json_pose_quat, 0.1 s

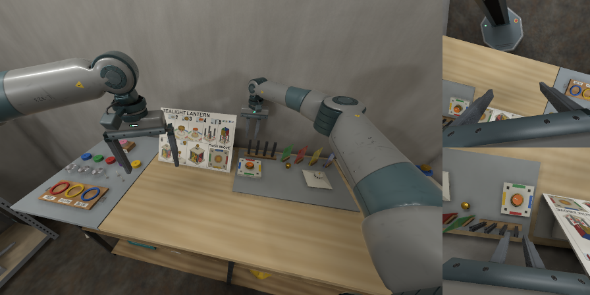R 782 -321 148, 0 0 -100, 40 91 0, 34. L 510 116 281, 0 0 -100, 0 100 0, 128. Base. Camera 141 -18 612, 77 -16 -62, -21 -98 0
{"right": {"position": [0.782, -0.321, 0.148], "rotation": [0.001, -0.207, -0.978, 0.002], "gripper": 0.034}, "left": {"position": [0.510, 0.116, 0.281], "rotation": [0.001, 0.000, -1.000, -0.001], "gripper": 0.128}, "base": [0.000, 0.000, 0.000]}

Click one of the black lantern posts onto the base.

{"right": {"position": [0.783, -0.321, 0.138], "rotation": [0.001, -0.202, -0.979, 0.002]}}
